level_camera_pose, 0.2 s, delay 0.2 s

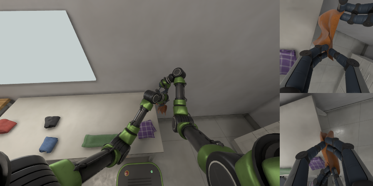R 189 647 560, -10 100 -1, 99 10 -7, 0, tips 0 -9 145, 12 5 147, -12 6 147. L 184 647 450, 22 94 27, 91 -30 28, 0, tips 0 14 146, 12 -2 146, -12 -1 147. Base. Head -3 49. Camera 1600, 0 75 66, 100 0 0
R547662390490600499599510493000t500500500i500500500m500500500 L546662363522594527591470528000t500500500i500500500m500500500 B500500500 E500500

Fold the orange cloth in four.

R553666390t500512494i500489495m500490495 L552666363524593528591469527000t500486494i500508496m500510495 E499501
